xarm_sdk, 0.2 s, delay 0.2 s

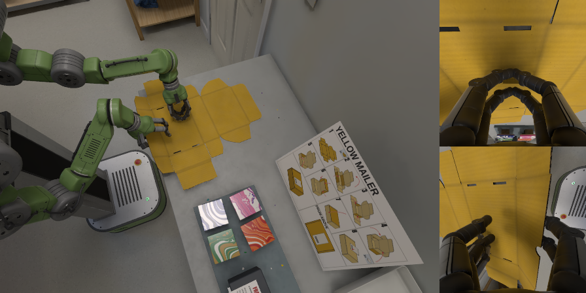R 373 -51 64, 35 1 -94, -94 -3 -35, 70, tips 18 -41 147, 18 45 147, -18 45 147, -18 -41 147. L 490 26 26, 3 -34 -94, 100 3 2, 0, tips 18 4 146, 18 -5 145, -18 -4 145, -18 5 146. Base. Camera 447 -481 885, 16 34 -93, 93 -36 3
right.set_servo_cartesian([372.9, -51.4, 63.6, -159.6, 0.3, -88.3])
right.set_gripper_position(471)
right.move_thumb(18.4, -41.0, 146.9)
right.move_index(18.4, 44.9, 146.8)
right.move_middle(-18.4, 45.4, 146.6)
right.move_ring(-18.4, -40.5, 146.7)
left.set_servo_cartesian([489.6, 26.5, 26.0, 179.0, 19.8, 91.3])
left.set_gripper_position(0)
left.move_thumb(18.2, 4.2, 145.7)
left.move_index(18.4, -4.6, 145.1)
left.move_middle(-18.4, -4.5, 145.4)
left.move_ring(-18.4, 4.6, 146.3)
base.move(0.0, 0.0, 0.0)

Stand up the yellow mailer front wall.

right.set_servo_cartesian([435.8, -49.6, 74.2, -159.7, 0.2, -88.5])
right.set_gripper_position(357)
right.move_thumb(18.4, -41.1, 146.9)
right.move_index(18.4, 36.9, 145.9)
right.move_middle(-18.4, 36.8, 146.6)
right.move_ring(-18.4, -40.8, 146.7)
left.set_servo_cartesian([487.1, 27.4, 15.1, 179.9, 20.0, 91.5])
left.move_thumb(18.4, -23.5, 127.5)
left.move_index(18.4, 32.8, 116.9)
left.move_middle(-18.4, 33.1, 116.8)
left.move_ring(-18.4, -35.2, 115.8)
base.move(0.2, -0.1, 0.0)
